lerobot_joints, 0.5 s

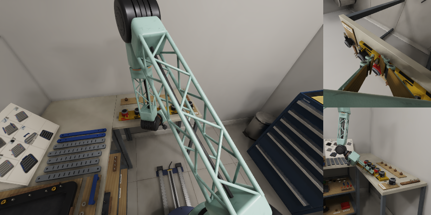R joints -20 55 134 -134 61 143, 764 41 45, 70 -41 -58, 0 82 -57, 23. Torso joints 145. Base. Camera 62 196 780, 72 -13 -68, -17 -99 0
{"j1.pos": -19.8, "j2.pos": 54.6, "j3.pos": 134.3, "j4.pos": -134.2, "j5.pos": 60.5, "j6.pos": 143.0, "grip.pos": 13, "t1.pos": 144.9, "forward.pos": 0.0, "left.pos": 0.0, "turn_left.pos": 0.0}

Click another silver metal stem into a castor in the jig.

{"j1.pos": -21.8, "j2.pos": 49.7, "j3.pos": 137.1, "j4.pos": -131.4, "j5.pos": 58.0, "j6.pos": 139.2, "grip.pos": 13, "t1.pos": 144.9, "forward.pos": 0.0, "left.pos": 0.0, "turn_left.pos": 0.0}
